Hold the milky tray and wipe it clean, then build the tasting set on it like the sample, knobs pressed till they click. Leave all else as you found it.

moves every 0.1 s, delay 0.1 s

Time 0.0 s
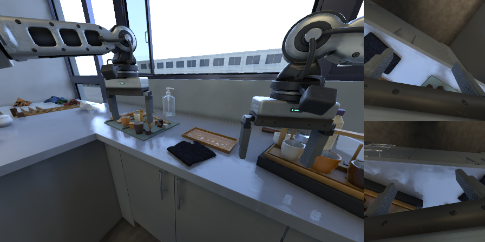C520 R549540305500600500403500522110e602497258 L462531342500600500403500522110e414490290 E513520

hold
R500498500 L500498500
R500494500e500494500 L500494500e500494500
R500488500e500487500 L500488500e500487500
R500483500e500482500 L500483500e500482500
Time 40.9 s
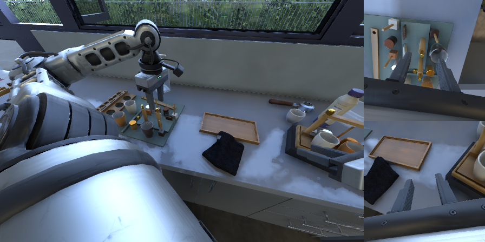C545 R594579302481557580597500523041e614521191 L473570347495600501461499408047e410537324 E548545

L470503513502482501497e486506482
L471503513502482501500e487500483
L471504513501482501500e488497484
L471505514502482501500e489496484
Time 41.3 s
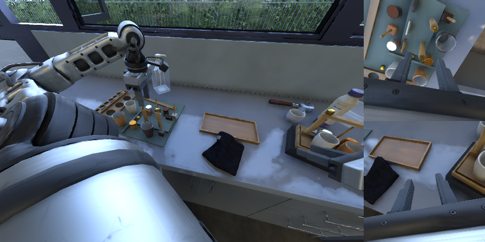C545 R594579302481557580597500523041e614521191 L460572353494600501488501401044e404538316 E548545

L471505513502483501500e489492484
L471505513502482501500e489489484
L471505513502482501496e490488485
L471505513502482500500e493487488
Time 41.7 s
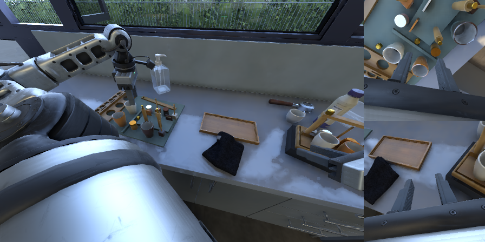C545 R594580302481557580597500523041e614521191 L447574359492600502516503401044e399534309 E548545

L471506513502482500500e494491489
L471506513502482500500
L472506513502482500500
L471506513502482501500
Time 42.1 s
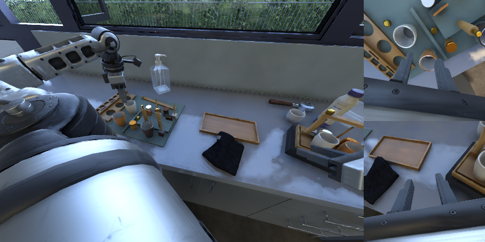C545 R594579302481557580597500523041e614521191 L435577365492600502543505410040e397532305 E548545

L471506513502483501496
L471506513502483500500
L471506513502482500500e500504499
L471506512502482501500
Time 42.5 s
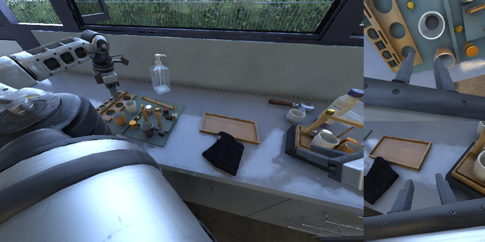C545 R594579302481557580597500523041e613521191 L422579371491600502565508425036e396532304 E548545

L472507513502482501500
L472507513503482501500
L472506513503482500497
L471505513502482500500
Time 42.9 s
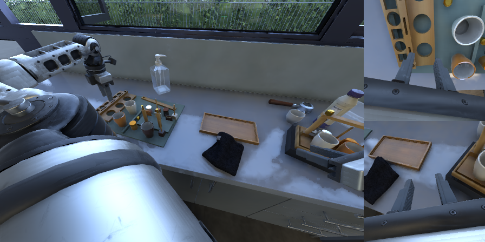C545 R594580302481558580597500523041e614521191 L409583376489599503584511446036e397532305 E548545

L471506513502483500500e503502506
L473506512503483501500e503503506
L475505511503485501500e503502506
Re500497501 L485503507502491500500
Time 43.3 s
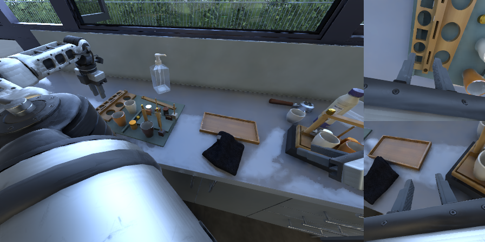C545 R594579302481557580597500523041e613521191 L397584382488599503595512470033e398532308 E548545

Le501502502
hold
hold
B500500499
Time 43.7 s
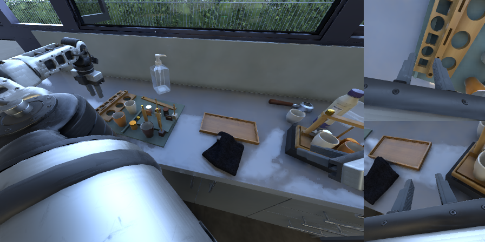C545 R594579302481558580597500523041e613521192 L395585383488599503596512476033e399533309 E548545

B500500490
B500500477
L502499501 B500500470
B500500476
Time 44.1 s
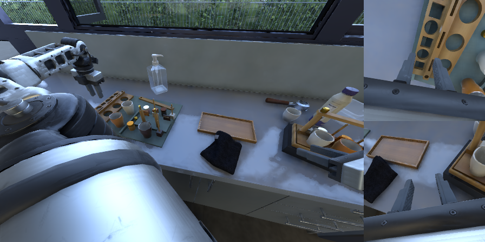C545 R594579302481558580597500523041e613521190 L395585383488599503596512475033e400533310 E548545

L500500500
L498501499
hold
hold
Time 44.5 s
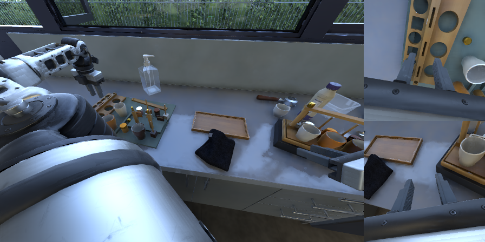C545 R594579302481557580597500523041e614521192 L395585383488599503596512475033e399533309 E548545

hold
L499511501
L499523502
L498527502
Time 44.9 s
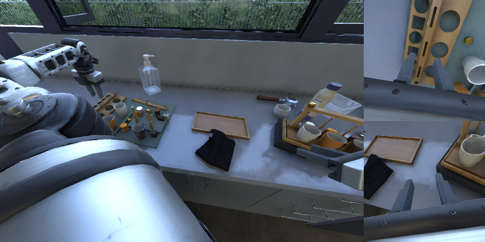C545 R594579302481557580597500523041e613521192 L394589383488599503596512475033e399533309 E548545

L497526501
L498521500
L498515501
L499509501
